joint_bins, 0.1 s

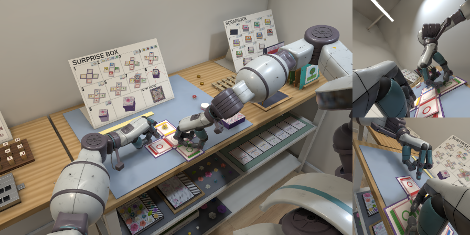R joints 140 33 -108 125 55 -59 73, 639 65 834, 2 0 -100, 84 54 2, 5, tips 24 39 133, 27 73 136, 9 55 86. L joints 96 62 -65 98 155 -49 -83, 730 164 876, 10 -70 -71, -10 70 -70, 0, tips 29 -54 100, 26 -60 154, 9 -55 93. Torso joints 273. Base. Camera 67 549 1548, 64 -47 -61, -59 -81 0

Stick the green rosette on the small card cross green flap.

128 128 128 128 128 128 128 4 128 128 128 128 128 128 128 128 128 120 125 135 127 122 127 130 0 128 128 128 128 128 128 128 128 128 129 128 128 128
